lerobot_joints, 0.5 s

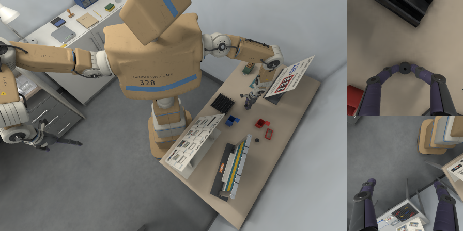R joints -16 133 7 106 -64 36 33, 317 -487 447, 0 0 -100, 0 100 0, 126, tips 0 -74 146, 0 74 147. L joints 34 74 -124 71 0 6 83, 77 609 15, 0 0 -100, -96 28 -1, 21, tips 0 19 146, 0 -19 146. Torso joints 646. Base. Camera 575 18 1149, -41 2 -91, 16 99 -5
{"right_j1.pos": -15.9, "right_j2.pos": 133.1, "right_j3.pos": 7.1, "right_j4.pos": 105.9, "right_j5.pos": -63.8, "right_j6.pos": 35.6, "right_j7.pos": 33.5, "right_grip.pos": 100, "right_thumb_x.pos": 0.0, "right_thumb_y.pos": -74.4, "right_thumb_z.pos": 146.1, "right_index_x.pos": 0.0, "right_index_y.pos": 73.6, "right_index_z.pos": 146.7, "left_j1.pos": 33.9, "left_j2.pos": 74.2, "left_j3.pos": -124.3, "left_j4.pos": 70.9, "left_j5.pos": 0.0, "left_j6.pos": 6.1, "left_j7.pos": 82.8, "left_grip.pos": 17, "left_thumb_x.pos": 0.0, "left_thumb_y.pos": 19.1, "left_thumb_z.pos": 145.7, "left_index_x.pos": 0.0, "left_index_y.pos": -18.8, "left_index_z.pos": 146.0, "t1.pos": 645.8, "forward.pos": 0.0, "left.pos": 0.0, "turn_left.pos": 0.0}

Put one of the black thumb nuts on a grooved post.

{"right_j1.pos": -15.8, "right_j2.pos": 133.1, "right_j3.pos": 7.1, "right_j4.pos": 105.9, "right_j5.pos": -63.8, "right_j6.pos": 35.6, "right_j7.pos": 33.5, "right_grip.pos": 100, "right_thumb_x.pos": 0.0, "right_thumb_y.pos": -74.4, "right_thumb_z.pos": 146.1, "right_index_x.pos": 0.0, "right_index_y.pos": 73.6, "right_index_z.pos": 146.8, "left_j1.pos": 41.8, "left_j2.pos": 82.7, "left_j3.pos": -122.0, "left_j4.pos": 84.4, "left_j5.pos": -11.8, "left_j6.pos": -1.0, "left_j7.pos": 81.2, "left_grip.pos": 5, "left_thumb_x.pos": 0.0, "left_thumb_y.pos": 3.8, "left_thumb_z.pos": 139.6, "left_index_x.pos": 0.0, "left_index_y.pos": 3.0, "left_index_z.pos": 136.9, "t1.pos": 645.8, "forward.pos": 0.0, "left.pos": 0.0, "turn_left.pos": 0.0}
